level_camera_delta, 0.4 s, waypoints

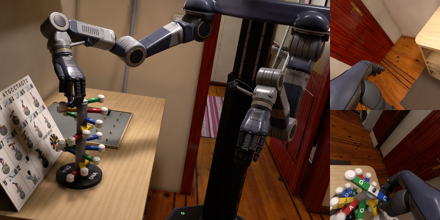R -231 394 1018, -2 100 -6, 66 -3 -75, 10, tips 15 34 124, 25 59 125, 6 60 125, -10 43 56, -22 41 51. L 292 466 952, 0 100 0, 41 0 91, 96, tips 15 12 123, 21 -106 124, 4 -106 125, -13 -107 122, -28 -104 102. Base. Camera 1417, 4 35 93, 99 -12 0

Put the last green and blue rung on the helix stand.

R499501500500500500506t500496500i500504500m500504500r500500500l501499501 L500500500500500500500 B500500500
